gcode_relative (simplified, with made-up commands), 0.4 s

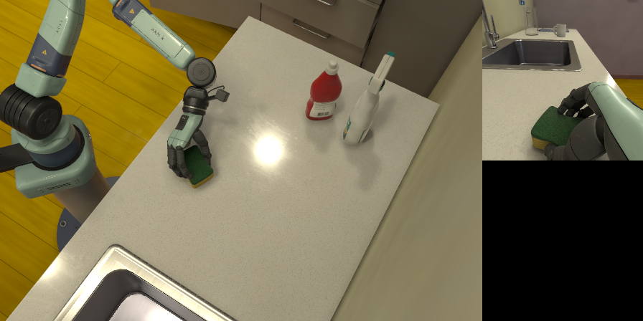R 393 -260 27, 10 -64 -77, -88 -41 23, 47, tips 17 15 124, 21 76 125, 4 78 125, -13 73 122, -28 74 109. Camera 357 -775 1100, 13 42 -90, 96 -29 0

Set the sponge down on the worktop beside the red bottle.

G91 G1 X16.9 Y6.5 Z0.0 A0.0 B0.0 C0.0 S32.3
